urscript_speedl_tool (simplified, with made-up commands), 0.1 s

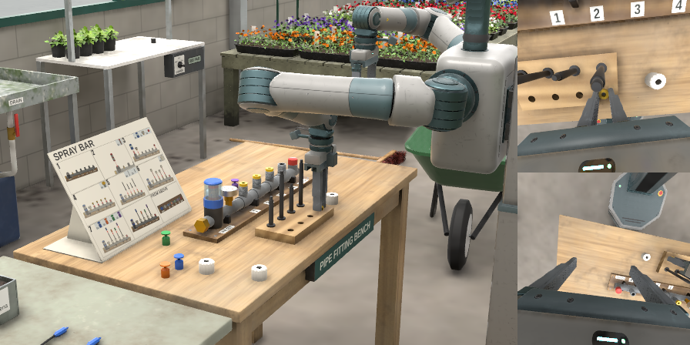R 329 573 2499, 0 100 0, -44 0 -90, 128. L 175 803 2182, 0 100 0, 43 0 90, 23. Base. Camera 842, 0 31 95, 100 0 0

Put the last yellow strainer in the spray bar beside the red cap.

right: speedl(in_tool([0.000, 0.000, 0.000, 0.00, 0.00, 0.00]), a=5)
right: rq_move(0)
left: speedl(in_tool([0.011, 0.004, -0.149, 0.00, 0.00, 0.00]), a=5)
left: rq_move(255)
set_base([0.000, 0.000, 0.00])
